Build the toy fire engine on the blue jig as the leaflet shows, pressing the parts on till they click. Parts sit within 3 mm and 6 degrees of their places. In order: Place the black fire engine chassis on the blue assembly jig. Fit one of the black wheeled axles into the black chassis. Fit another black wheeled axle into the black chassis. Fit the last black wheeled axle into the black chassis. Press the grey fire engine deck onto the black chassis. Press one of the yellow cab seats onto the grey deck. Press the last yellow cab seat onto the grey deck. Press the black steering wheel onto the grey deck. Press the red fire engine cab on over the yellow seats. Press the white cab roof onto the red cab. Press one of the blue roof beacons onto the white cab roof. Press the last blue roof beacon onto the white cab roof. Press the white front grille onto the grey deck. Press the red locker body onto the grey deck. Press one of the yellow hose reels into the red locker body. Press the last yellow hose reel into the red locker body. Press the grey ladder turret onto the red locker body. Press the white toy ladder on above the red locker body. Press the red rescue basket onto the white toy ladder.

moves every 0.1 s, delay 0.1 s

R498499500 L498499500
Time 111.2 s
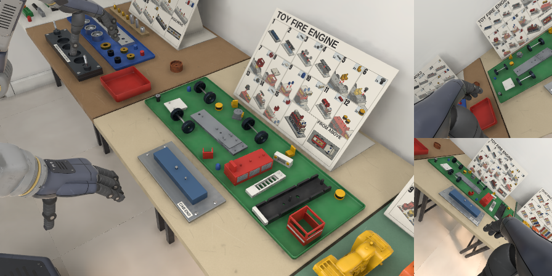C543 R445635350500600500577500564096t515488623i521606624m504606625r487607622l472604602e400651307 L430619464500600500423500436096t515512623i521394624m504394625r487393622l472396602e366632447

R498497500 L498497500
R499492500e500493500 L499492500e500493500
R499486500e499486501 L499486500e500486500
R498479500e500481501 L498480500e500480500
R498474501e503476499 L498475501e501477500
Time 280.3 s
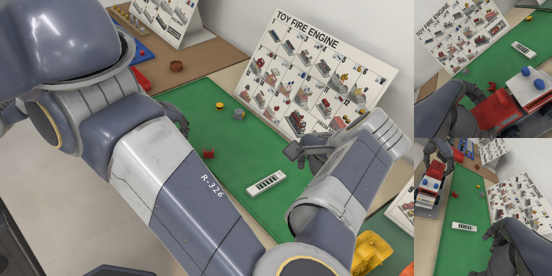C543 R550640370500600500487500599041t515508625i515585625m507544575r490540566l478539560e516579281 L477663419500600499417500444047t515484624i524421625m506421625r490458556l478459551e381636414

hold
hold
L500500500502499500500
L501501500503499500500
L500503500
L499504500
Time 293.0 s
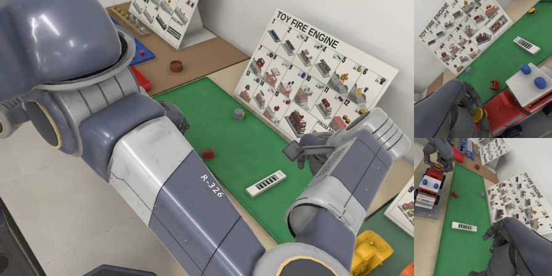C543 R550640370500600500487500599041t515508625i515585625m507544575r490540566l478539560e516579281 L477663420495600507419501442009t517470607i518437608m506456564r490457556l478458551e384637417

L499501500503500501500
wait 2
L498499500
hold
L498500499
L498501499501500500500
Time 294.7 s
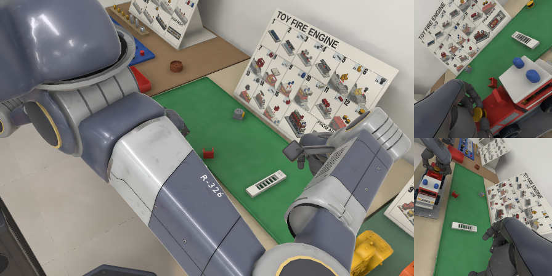C543 R549640370500600500487500599041t515508625i515585625m507544575r490540566l478539560e516579281 L477667419494599512419502442009t517470606i518437607m506455563r490457556l478458551e385637417

L499500501500500500500t500495498i501508497
Lt501494498
hold
hold
hold
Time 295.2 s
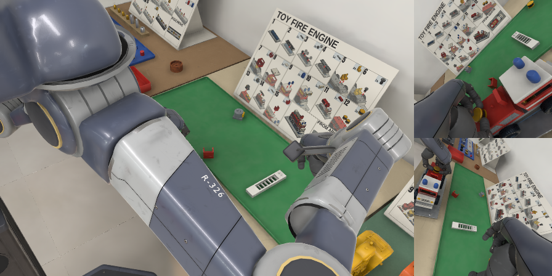C543 R550640370500600500487500599041t515508625i515585625m507544575r490540566l478539560e516579281 L477667419494599512418502442009t517470606i518437607m506455563r490457556l478458551e385637417

hold
L499500500
Lt501497499i501504499
Lt500501500i500499500
L498499500t500502500i500498500
Lt499503500i499497500
Lt499504500i499496500
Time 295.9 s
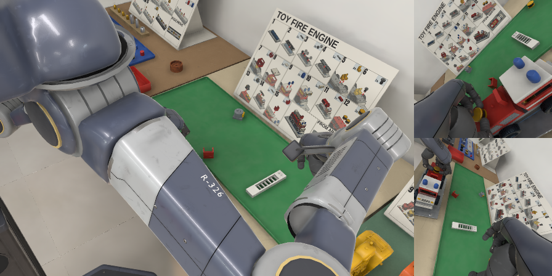C543 R550640370500600500487500599041t515508625i515585625m507544575r490540566l478539560e516579281 L477667419494599512419502442011t517471606i518436608m506455563r490457556l478458551e385637417

Lt500506501i499494500m500501505r500502503l501502502
Lt500504500m500502507r500503504l500501503
L499500500m500502507r500501505l501502506
Ri500501500 Lm500500506r500501503l500501503
Rt500496500i500505500 Lm500500505r500500502
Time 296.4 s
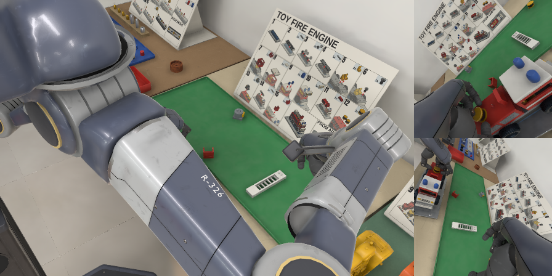C543 R550640370500600500487500599041t515508625i515585625m507544575r490540566l478539560e516579281 L477667419494599512419502442019t516477606i517429608m506457570r490459561l478460555e385637417

Rt500489500i500512500 Lr500500502l500500502
Rt500483499i500516499 Lr500500502
Rt500483498i500515498 Lr500500502
Lr500500502l500500502
Lr500500502
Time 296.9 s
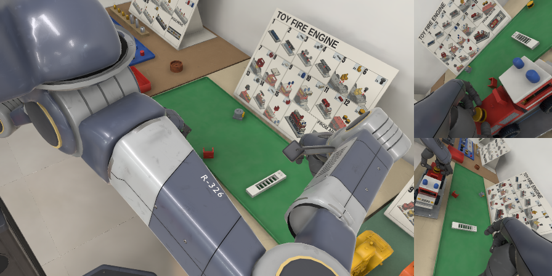C543 R550640370500600500487500599068t515491624i515603624m507544575r490540566l478539560e516579281 L477667419494599512419502442019t516477606i517429608m506457574r490460564l478460558e385637417

Lr500500502
Ll501501501
R499500501t500508502i500493502 L499498500
R505505505t500515501i500483499 L499491500
R513513511t500516499i500483497 L499483502500501500500
R522520518500501500500t500512496i500487492 L497478511499505500500
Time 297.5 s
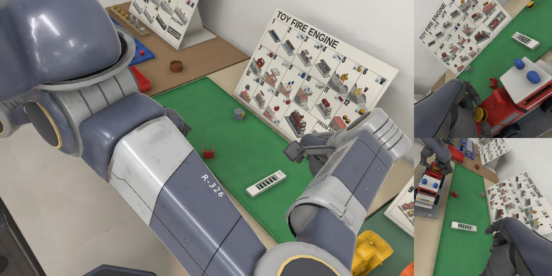C543 R552642372500600500487500599055t515498625i515593625m507544575r490540566l478539560e518581284 L477664419494599513418503442019t516477606i517429608m506457574r490460566l479461560e386638418

R528525523t500509490i501488484e520514529 L495476522498510500500
R532529526500501499500t501511485i501489487e522515536 L492479537497516500500
R534532528500501499500t501509486i501491491e520517541 L489483550497522499500
R534532528500501499500t501510491i500498498e518518546 L488485556497525499500
R534532528500501499500t500504497i500497500e516516550 L489485557498525499500
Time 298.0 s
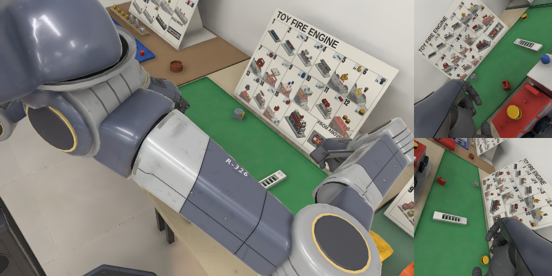C543 R569658385499600500489500599029t516516608i516575608m507544575r490540566l478539560e529590305 L474653438497600509406500467019t516477606i517429608m506457574r490460566l479461560e383636410

R532529525t500504499 L490485556497526499500
R527525521500501499500i500497499m500500499l501500499 L490485556497527500500
R517521514i500500499m499500500l501500500 L490484556497526500500
R507517507500501499500t501502500i501497499m500500499l500500499 L490484554497525500500
R502510502t501500500i500501500m500500501l500500501 L491487542497521500500
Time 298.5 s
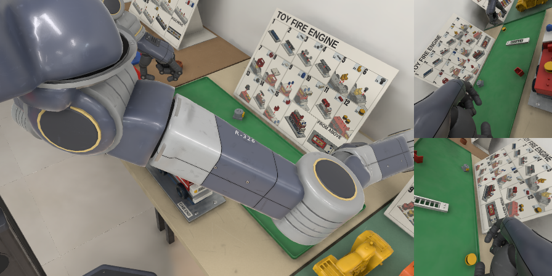C543 R583672396499600499490501599022t516521606i517573607m506544574r490540566l479539560e532596326 L469645469501600504401501515019t516477606i517429608m506457574r490460566l479461560e413639426

Rl500501500 L493490529498515501500
Rl501500500 L495493522499511501500e509491533
L496493521500510501500e491492537
Rm500500499 L496494522500509501500e484491539
L495496519499508501500e486491531
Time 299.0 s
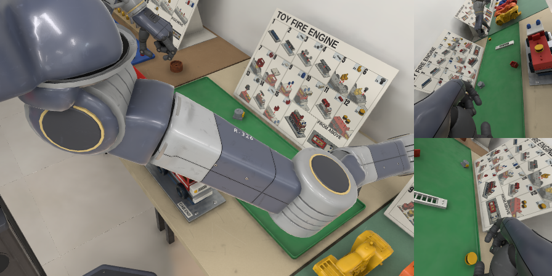C543 R583674396500600500490500600023t517521606i517573607m506544575r490540566l479539560e532597327 L467641483501600501408501538019t516477606i517429608m506457574r490460566l479461560e417635442

L497498510e493494516
hold
hold
hold
L499500499
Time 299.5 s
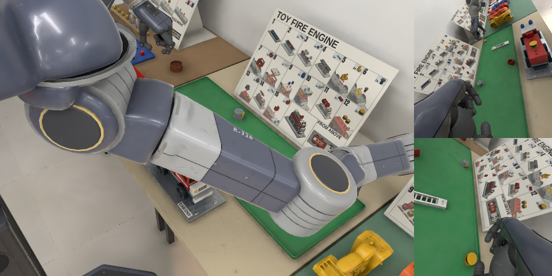C543 R583674396500600500490500600023t517521606i517573607m506544574r490540566l479539559e532597327 L466640488500600500411500545019t516477606i517429608m506457574r490460566l479461560e413633450

hold
L499501499
hold
hold
hold
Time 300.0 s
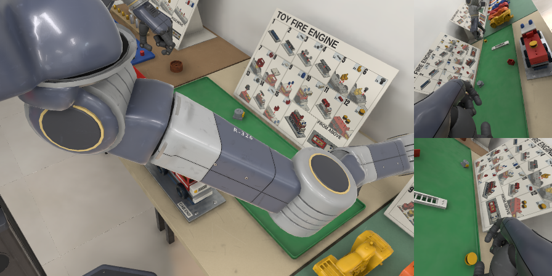C543 R583674396500600500490500600023t517521606i517573607m506544574r490540566l479539559e532597327 L466640488500600500411500545019t516477606i517429608m506457574r490460566l479461560e413633450

R499505498
R500513497
R499518498
R499519499
R499518499
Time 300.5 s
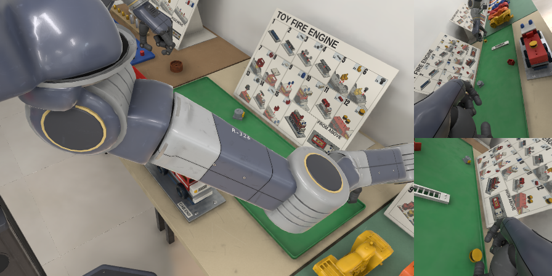C543 R584682396500600499490500600023t517521606i517573607m506544574r490540566l479539559e531600331 L466640488500600500411500545019t516477606i517429608m506457574r490460566l479461560e413633450

R499515500501500499500t500504500i500496500
R498511500t500505500
R498508499i500495500
Rt500501500i500500501
Rt500500499i500498499r500500499l500500499
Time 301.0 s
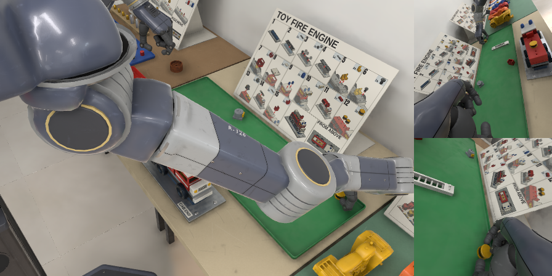C543 R584688396500600500490500600016t517525606i517569608m506544574r490540566l479539559e529603336 L466640488500600500411500545019t516477606i517429608m506457574r490460566l479461560e413633450

Rt500499500i500499500r500501500l499500500
Rt500503500i500495500r500500501
Rt500504501i500496501r500500501l500500501
R499499500i501495500
Rt501503500i501495500
Rt501503500i501495500
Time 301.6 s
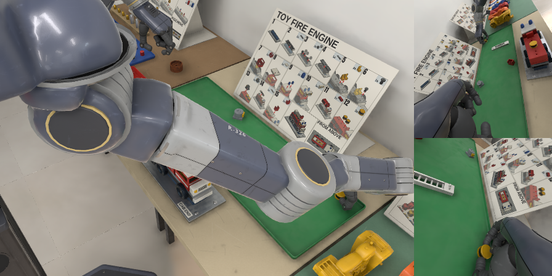C543 R584688396500600500490500600010t517528607i518564608m506544574r490540566l479539560e529603337 L466640488500600500411500545019t516477606i517429608m506457574r490460566l479461560e413633450

Rt500500499i500499500
Rt500502498i500497498m500500499r500500499l500500499
Rt500506497i501493496m500500497r500500497l501500497
Rt501509496i502491495
Ri502491495m500500497r500500497
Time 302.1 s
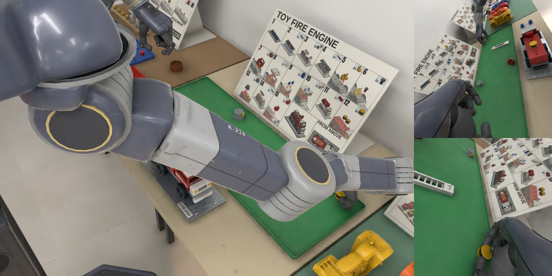C543 R584688396500600500490500600009t518529607i518563608m506544572r490540565l479539558e529603337 L466640488500600500411500545019t516477606i517429608m506457574r490460566l479461560e413633450

Rt501510496i502489495m500500497r500500497l501500497
Rm500500497r500500497
Rm500500497r500500497
Rm500500497r500500497l500500498
hold
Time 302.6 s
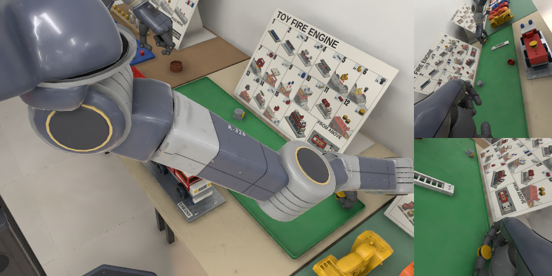C543 R584688396500600500490500600009t518529607i518562608m506544568r490540561l479539555e529603337 L466640488500600500411500545019t516477606i517429608m506457574r490460566l479461560e413633450

Rm500500497r500501497l500501498
hold
R498498498
Rm500501498r499501499l500501499
hold
hold
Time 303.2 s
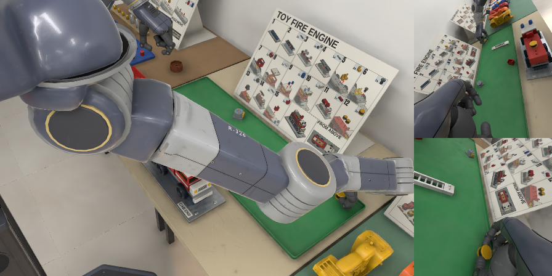C543 R584687395500600500490500600009t518529607i518562608m506544563r490541557l479540552e529603336 L466640488500600500411500545019t516477606i517429608m506457574r490460566l479461560e413633450

R497489500r500501499l500501499
R494480501500501500500e505491479
R484479501500503500500
R473483503500504500500
R464484505500505500500
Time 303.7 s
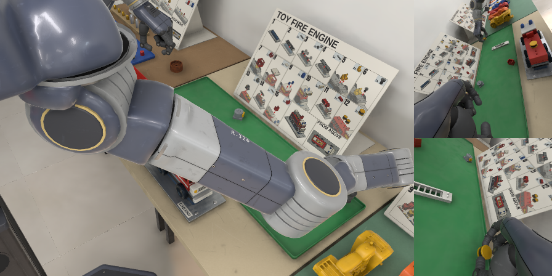C543 R581681396500600500492500600010t518529607i518562608m506545563r490542556l478542551e530600326 L466640488500600500411500545019t516477606i517429608m506457574r490460566l479461560e413633450

R456484508500506500500
R449483510500507500500e498486470
R444482511501508501500e502478476
R441483510501508501500
R443483509500508501500
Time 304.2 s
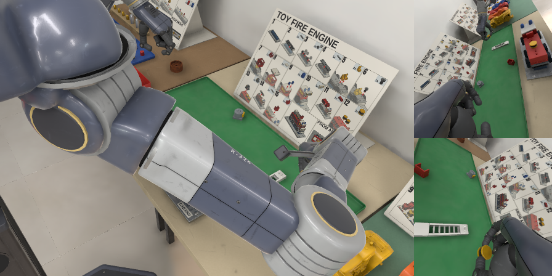C543 R553672401501600500506500600010t518529607i518562608m506545563r490542556l478542551e530590306 L466640488500600500411500545019t516477606i517429608m506457574r490460566l479461560e413633450

R444484509500508501500e504486497
R443484510500508501500e494511496
R442483510500508501500
R443482510500509500500 L499499499
R444482510500509500500
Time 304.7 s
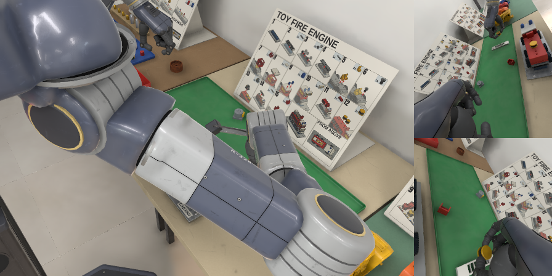C543 R522663406500600500521500598010t518529607i518562608m506545563r490542556l478542551e525597304 L466640488500600500411500545019t516477606i517429608m506457574r490460566l479461560e413633450

R444482510500509500500
R444483510500508499500
R444484510500508499500
R446487509500508500500e485532541
R457503507500506500500e486525532
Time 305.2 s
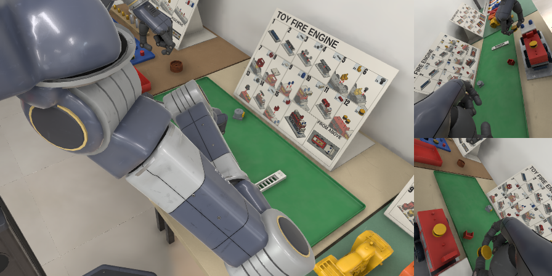C543 R492654412501600501536499593010t518529607i518562608m506545563r490542556l478542551e517617320 L466640488500600500411500545019t516477606i517429608m506457574r490460566l479461560e413633450

R471519504500504500500e486517518
R486523501
R495519499
R499511499
R500503499
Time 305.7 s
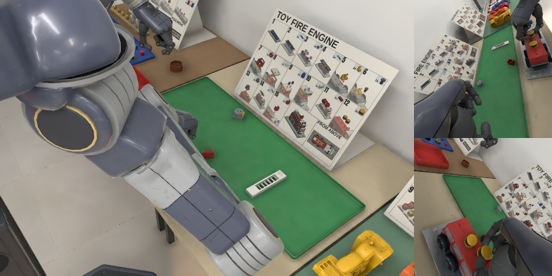C543 R481662413501600500541499591010t518529607i518562608m506545563r490542556l478542551e512622323 L466640488500600500411500545019t516477606i517429608m506457574r490460566l479461560e413633450

hold
hold
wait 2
R501500499
hold
hold
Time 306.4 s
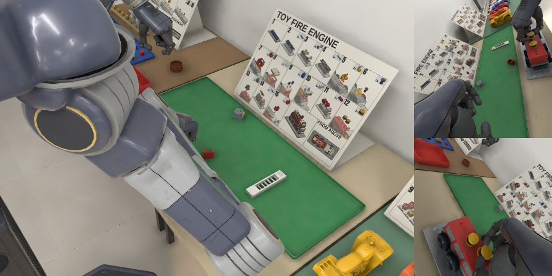C543 R481662414500600501541499591010t518529607i518562608m506545563r490542556l478542551e513622323 L466640488500600500411500545019t516477606i517429608m506457574r490460566l479461560e413633450

hold
R499500499499501499500
R499501500499501497500
R499501501499500495500
R499501501499500494500
R498502500
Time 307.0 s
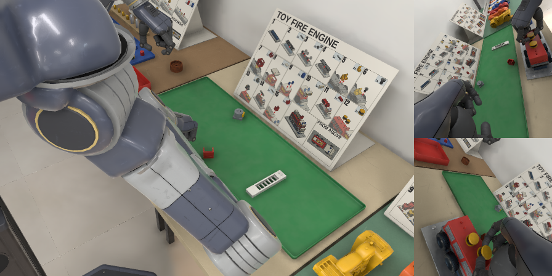C543 R481663414506600499542499591010t518529607i518562608m506545563r490542556l478542551e511623326 L466640488500600500411500545019t516477606i517429608m506457574r490460566l479461560e413633450

R499504499500500498500
R500505499
R500504499
R499504499
R499504499
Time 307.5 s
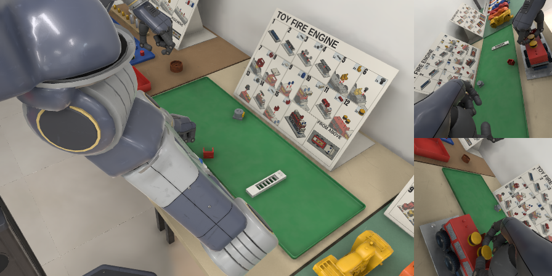C543 R481665414509600499542498591010t518529607i518562608m506545563r490542556l478542551e511623326 L466640488500600500411500545019t516477606i517429608m506457574r490460566l479461560e413633450

R499504499
R500503499
R500503499
R500504499
R499505499
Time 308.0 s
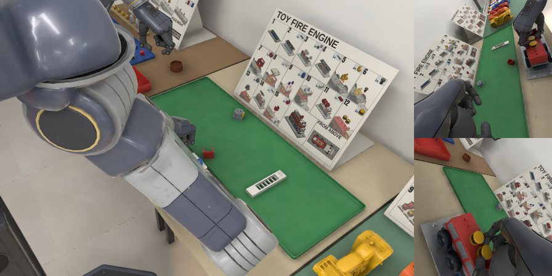C543 R481667414508600499542498591010t518529607i518562608m506545563r490542556l478542551e511623326 L466640488500600500411500545019t516477606i517429608m506457574r490460566l479461560e413633450

R499507499
R500500499500500500500
hold
hold
hold
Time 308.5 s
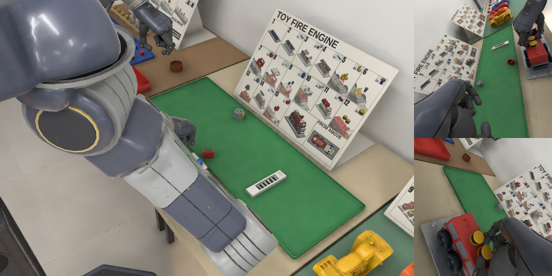C543 R481667414508600499542498591010t518529607i518562608m506545563r490542556l478542551e511623326 L466640488500600500411500545019t516477606i517429608m506457574r490460566l479461560e413633450

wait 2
R499499499t501508496i501491496r500501500
Rt500503499i500497499
Rt500499500i500501500r500499500
R500499499t500498500i500502500r500499500
Rt500496501i500504500
Rt500495500i500505500
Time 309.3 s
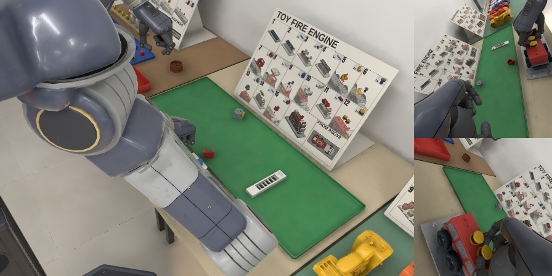C543 R481667414509600499542497591012t517527608i518564608m506545563r490542556l478542551e511623326 L466640488500600500411500545019t516477606i517429608m506457574r490460566l479461560e413633450

Rt499495500i499507499m500499505r500499502l500499501
Rt500497499m500499506r500499506l501498505
Rm500500507l500499504
R499495499t500500499m500500506l500499503
R499486499m500500505r500500502l500500502
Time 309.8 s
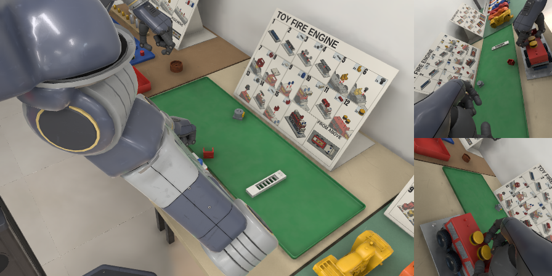C543 R481666414509600499542497591020t517523607i517571607m506544570r490541562l478540555e511623326 L466640488500600500411500545019t516477606i517429608m506457574r490460566l479461560e413633450

R499484499m500500504r500500502
R499491499r500500502
Rr500500502l500500502
Rr500500502
Rr500500502
Rt500500501i499501502l501500501
Rt501496508i499507510m499500510
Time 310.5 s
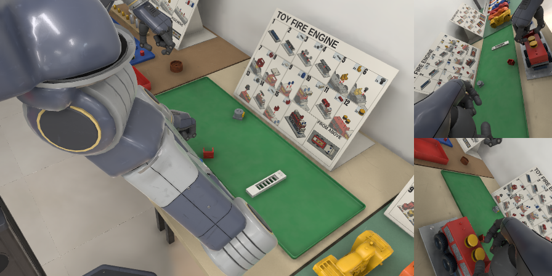C543 R481662414509600499542497591020t517523606i517571607m506544574r490540566l478540558e511624327 L466640488500600500411500545019t516477606i517429608m506457574r490460566l479461560e413633450

Rt501484516i501519517m498511532
Rt500473516i505528514m499540547l500499501
Rt499472509i505526506m500555539
Rt498481501i506514500m502550519
Rt498491499i504505499m502529503
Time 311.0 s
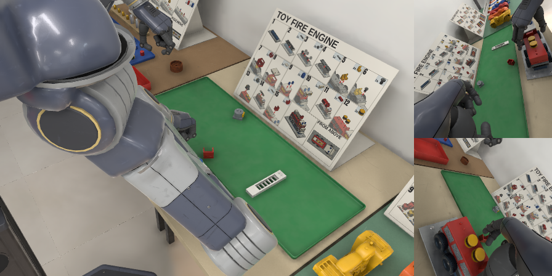C543 R481662414509600499542497591093t517492624i521605624m505594625r490540566l479539559e511624327 L466640488500600500411500545019t516477606i517429608m506457574r490460566l479461560e413633450

Rt498496499m501512500
Ri501503499
R500494499t500511501i500495500m500490500
R500482499i500490500m500488500
R504473505t500512501m500488500
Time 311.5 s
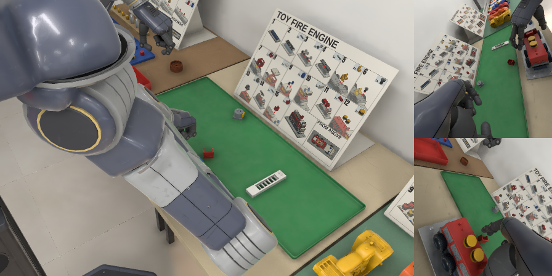C543 R481660414509600499542497591091t515494624i523599627m506600625r490540566l479539559e511624327 L466640488500600500411500545019t516477606i517429608m506457574r490460566l479461560e413633450

R513472518500502501500t500511500m500488500e500501521
R523482530500503502500t500512500i500494499m500488500e503498527
R530500540500503502500t500512500i500490500m500488500e506495527
R535513546500504502500t500511500i500489500m500489500e507493527
R537517548501505501500t500503500i500489500m500495500e507490528
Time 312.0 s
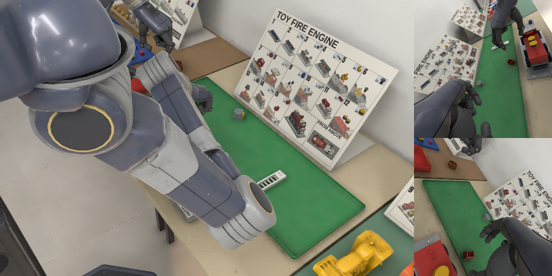C543 R493652429506600498546499589057t515512625i523585626m506582625r490540566l479539559e512623338 L466640488500600500411500545019t516477606i517429608m506457574r490460566l479461560e413633450

R536517547502504501500t500502500i500496500m500496500e507488529
R536517546502504502500t500502500i500496500e506487530
R537518547502505502500t500503500e503485534
R537518547502505501500i500497499m500498499e501483537
R535517544501504501500t500502500i500499500m500499500
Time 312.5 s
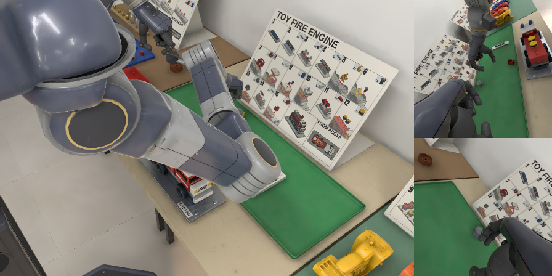C543 R514663459501600498554501584044t515517625i523576626m506576625r490540566l479539559e515614360 L466640488500600500411500545019t516477606i517429608m506457574r490460566l479461560e413633450

R532515539501503501500
R525514530502503500500m500501500
R516515518
R508512508502501499500
R504507501
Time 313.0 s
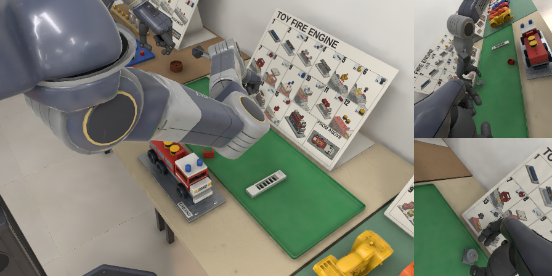C543 R525671473500600499557501582043t515518625i523576626m506576625r490540566l479539559e512609373 L466640488500600500411500545019t516477606i517429608m506457574r490460566l479461560e413633450

R501502498
hold
hold
hold
R500507499
R501514499
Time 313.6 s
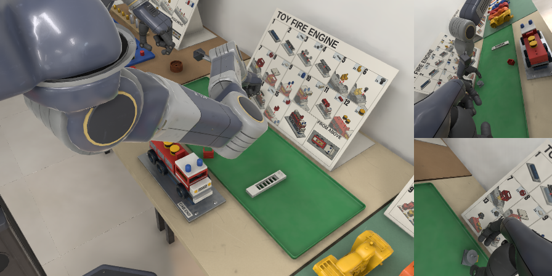C543 R526672474500600500557500582043t515518625i523576626m506576625r490540566l479539559e511609374 L466640488500600500411500545019t516477606i517429608m506457574r490460566l479461560e413633450

R501517498
R500516498t500505500i500495500m500496501
R499513499i500494500
R500509499t500505500i500494500m500495500
R500505498t500501499i500498499m500499499
